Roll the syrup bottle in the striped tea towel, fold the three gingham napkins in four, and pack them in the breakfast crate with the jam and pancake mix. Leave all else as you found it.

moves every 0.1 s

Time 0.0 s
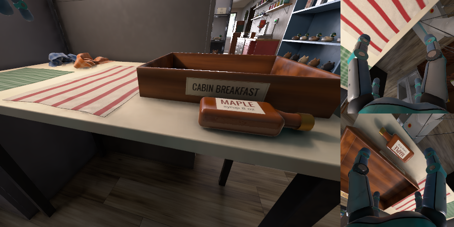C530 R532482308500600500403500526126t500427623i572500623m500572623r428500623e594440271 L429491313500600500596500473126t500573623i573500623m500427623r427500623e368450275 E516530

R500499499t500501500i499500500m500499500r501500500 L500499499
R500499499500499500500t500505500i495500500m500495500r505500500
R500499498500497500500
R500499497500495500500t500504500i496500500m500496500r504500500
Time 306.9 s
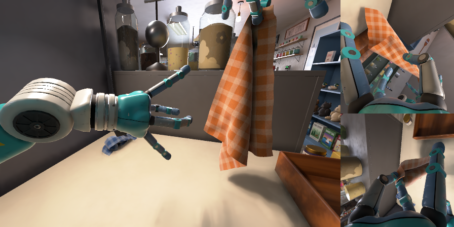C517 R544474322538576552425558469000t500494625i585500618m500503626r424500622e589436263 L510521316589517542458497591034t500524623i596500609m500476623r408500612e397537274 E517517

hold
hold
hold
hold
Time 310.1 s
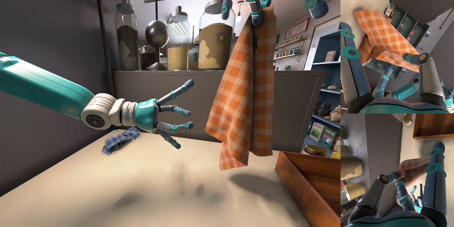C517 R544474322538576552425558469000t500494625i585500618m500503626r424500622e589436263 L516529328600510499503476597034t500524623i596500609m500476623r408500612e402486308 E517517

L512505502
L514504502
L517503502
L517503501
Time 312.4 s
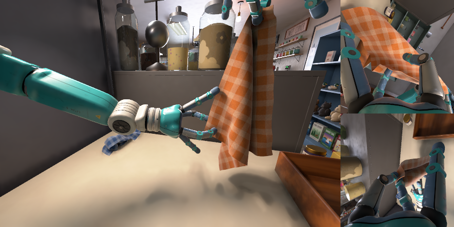C517 R544474322538576552425558469000t500494625i585500618m500503626r424500622e589436263 L529532328599510499503476597034t500524623i596500609m500476623r408500612e414493312 E517517

hold
Lt500496500m500505500
Lt500496500m500505500
Lt500496500m500505500
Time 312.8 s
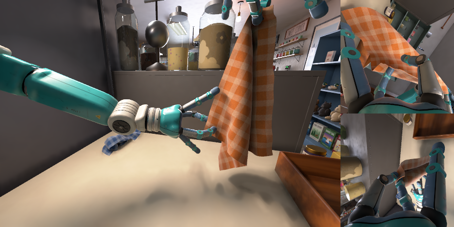C517 R544474322538576552425558469000t500494625i585500618m500503626r424500622e589436263 L529532328599510499503476597023t500519623i596500609m500482623r408500612e414493312 E517517

Lt500496500m500505500
Lt500496500m500506500
Lt500496500m500506500
Lt500496500m500506499
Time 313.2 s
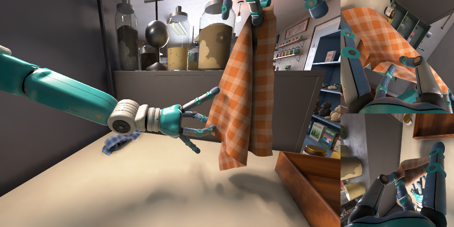C517 R544474322538576552425558469000t500494625i585500618m500503626r424500622e589436263 L529532328599510499503476597012t500514623i596500609m500488624r408500612e414493312 E517517

Lt500496500m500506499
Lt500496500m500506500
Lt500495500
Lt500495500m500505500
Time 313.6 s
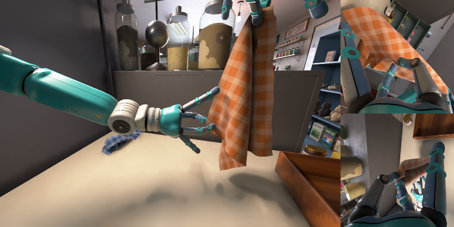C517 R544474322538576552425558469000t500494625i585500618m500503626r424500622e589436263 L529532328599510499503476597002t500509623i596500609m500494624r408500612e414493312 E517517

Lt500495500m500507502
Lt500495500m500507501
Lt500494499m500508499
Lt500493499
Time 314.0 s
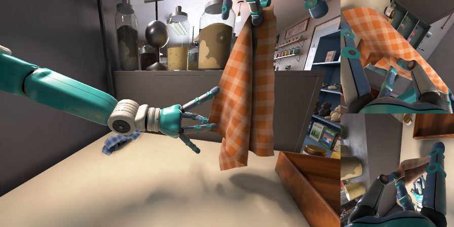C517 R544474322538576552425558469000t500494625i585500618m500503626r424500622e589436263 L529532328599510499503476597000t500506625i596500609m500494628r408500612e414493312 E517517

Lt500495497m500510496
Lt500490494i497500502m500519491r498500498
Lt500485490i495500504m500528484r501500501
Lt500482489i495500504m500529482r503500503
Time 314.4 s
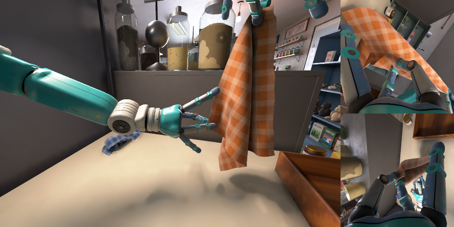C517 R544474322538576552425558469000t500494625i585500618m500503626r424500622e589436263 L529533328599510499503476597000t500506625i593500611m500496627r409500613e414493312 E517517

Lt500482489i495500504r504500503
L500500499500500501500i495500504r504500503
Li494500504r504500503
L500498499t500484490i494500504r504500503
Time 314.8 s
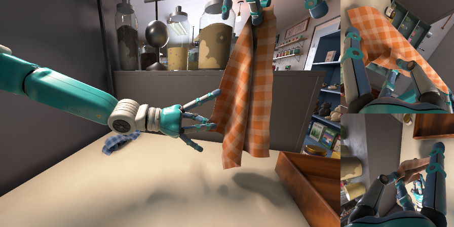C517 R544474322538576552425558469000t500494625i585500618m500503626r424500622e589436263 L530533328599511499504476597000t500505624i587500616m500496627r413500616e414492312 E517517

Li494500504r502500502
Li494500503
Li494500503
Li494500503
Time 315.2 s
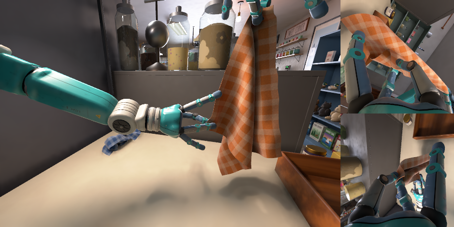C517 R544474322538576552425558469000t500494625i585500618m500503626r424500622e589436263 L530532328599510499504476597000t500505624i580500619m500496627r416500619e414492312 E517517

Li495500503
Lr499500499
hold
hold
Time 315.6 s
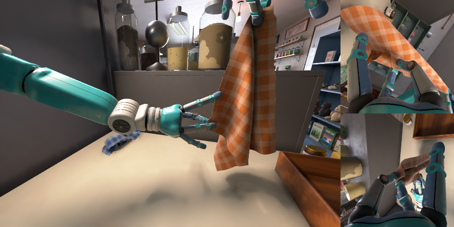C517 R544474322538576552425558469000t500494625i585500618m500503626r424500622e589436263 L530532328599510499504476597000t500505624i576500622m500496627r419500620e414492312 E517517

Li499500500
hold
hold
hold
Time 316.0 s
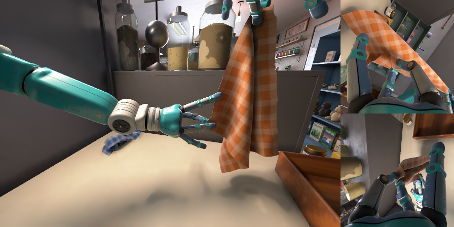C517 R544474322538576552425558469000t500494625i585500618m500503626r424500622e589436263 L530532328599510499504476597000t500505624i575500622m500496627r420500620e414492312 E517517

hold
hold
hold
B493500500
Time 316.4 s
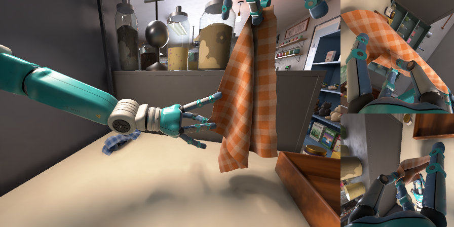C517 R544474322538577552425558469000t500494625i585500618m500503626r424500622e589436263 L529532328599510499504476597000t500505624i575500622m500496627r420500620e414492312 E517517

B480500500
B465500500
B454500500
B448500500
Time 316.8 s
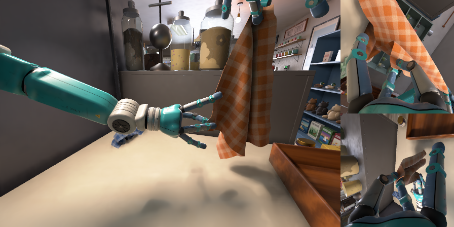C517 R543474322538576552425558469000t500494625i585500618m500503626r424500622e590436266 L529532328599510499504476597000t500505624i575500622m500496627r420500620e414492315 E517517

B449500500
B456500500
B468500500
B484500500
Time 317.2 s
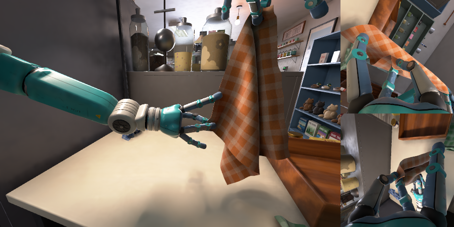C517 R544474322538576552425559470000t500494625i585500618m500503626r424500622e589436265 L530532328599510499504476597000t500505624i575500622m500496627r420500620e414492314 E517517

hold
hold
hold
hold
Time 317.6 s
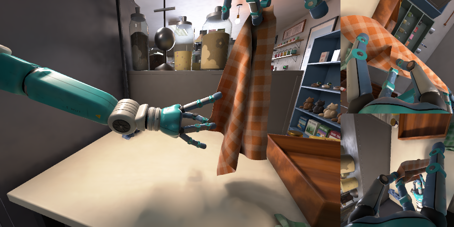C517 R544474322538576552425558469000t500494625i585500618m500503626r424500622e589436263 L529532328599510499504476597000t500505624i575500622m500496627r420500620e414492312 E517517

hold
hold
hold
hold
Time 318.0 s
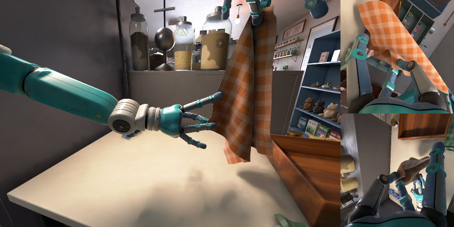C517 R544474322538577552425558469000t500494625i585500618m500503626r424500622e589436263 L530532328599510499504476597000t500505624i575500622m500496627r420500620e414492312 E517517

hold
R499499497499497499500 L491495499501498505500
R500500497498493499500 L483492500502497510500
R499501496497492499500 L479490500503497511500
